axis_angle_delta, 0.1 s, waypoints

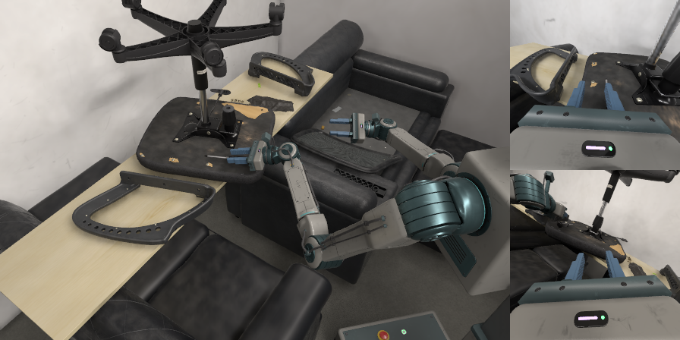R 763 158 917, 25 97 2, 86 -23 45, 40. L 669 569 921, 37 90 -21, 92 -38 0, 37. Camera -366 685 1865, 70 -13 -70, -19 -98 0

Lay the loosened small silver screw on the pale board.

right position: 0.0 0.1 -0.1; rotation: 0.52 0.77 0.37 0.3
left position: -5.7 7.0 -0.5; rotation: -0.90 0.43 -0.04 15.0; gripper: 2.7
